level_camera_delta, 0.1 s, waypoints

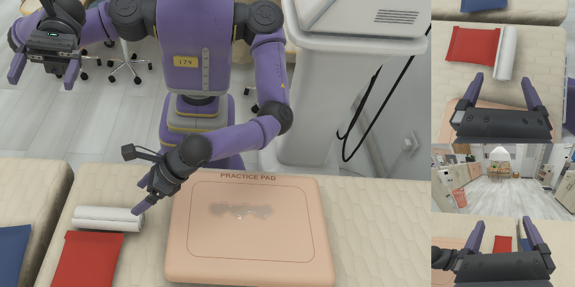R -253 334 406, 5 7 -100, -99 -14 -6, 68. L -136 627 377, -67 73 -16, -2 20 98, 68. Camera 1337, 3 76 65, 100 -4 0

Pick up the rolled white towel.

R500500500500500500500 L491514498500504499500
